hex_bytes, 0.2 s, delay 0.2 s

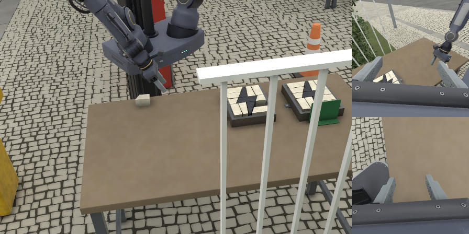R -122 955 1469, 48 87 2, 5 0 -100, 60. L 127 619 1675, -38 28 -88, -87 22 44, 110. Base. Camera 1052, -4 61 79, 100 7 0

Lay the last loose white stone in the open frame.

6907D776A7E480A82274B8038077FF800800800000800800800
